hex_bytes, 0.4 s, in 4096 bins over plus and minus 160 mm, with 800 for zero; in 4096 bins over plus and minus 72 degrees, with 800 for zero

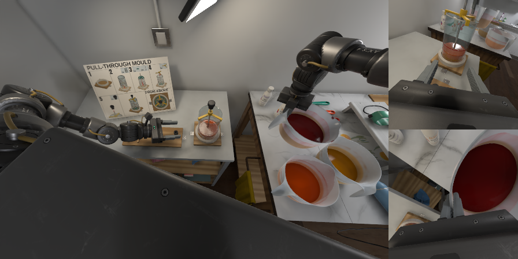R 413 513 385, 11 99 -10, 76 -15 -63, 4. L -86 588 352, 92 31 24, 25 0 -97, 70. Base. Head 21 59. Camera 703, 0 86 51, 100 0 0

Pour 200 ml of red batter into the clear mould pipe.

79E85E5608047D18FFFFF8008008008008008005D2800800800800800
